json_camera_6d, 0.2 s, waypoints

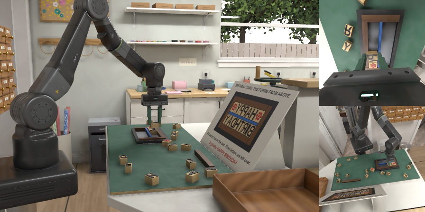R -22 67 1331, 0 99 16, -96 4 -26, 33. Camera 355, 0 -99 -16
{"arm": {"position": [-0.022, 0.067, 1.331], "rotation": [0.267, 0.150, -0.952, -0.964, 0.041, -0.264], "gripper": 0.033}}

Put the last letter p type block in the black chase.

{"arm": {"position": [-0.024, 0.072, 1.322], "rotation": [0.190, 0.152, -0.970, -0.982, 0.028, -0.188], "gripper": 0.025}}
